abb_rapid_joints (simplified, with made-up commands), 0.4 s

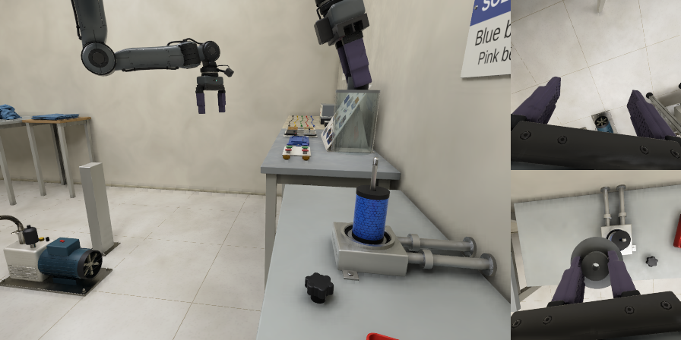R joints 37 71 -51 103 -68 -33 -42, 465 -466 315, 29 -17 -94, -49 -87 0, 34. L joints -4 -1 -4 105 11 -101 108, 409 220 220, 1 -5 -100, -90 -43 1, 94. Torso joints 685. Base. Camera 67 -870 297, 42 87 -27, 90 -43 0
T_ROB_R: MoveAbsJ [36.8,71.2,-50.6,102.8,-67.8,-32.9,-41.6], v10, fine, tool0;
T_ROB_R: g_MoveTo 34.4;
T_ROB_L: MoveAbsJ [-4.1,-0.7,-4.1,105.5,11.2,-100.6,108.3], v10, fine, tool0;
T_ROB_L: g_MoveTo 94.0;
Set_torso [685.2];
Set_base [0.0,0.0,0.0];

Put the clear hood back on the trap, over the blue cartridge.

T_ROB_R: MoveAbsJ [36.1,77.9,-48.5,100.4,-66.7,-26.8,-42.9], v200, fine, tool0;
T_ROB_R: g_MoveTo 0.0;
T_ROB_L: MoveAbsJ [-4.1,-0.6,-4.1,105.5,11.2,-100.6,108.4], v10, fine, tool0;
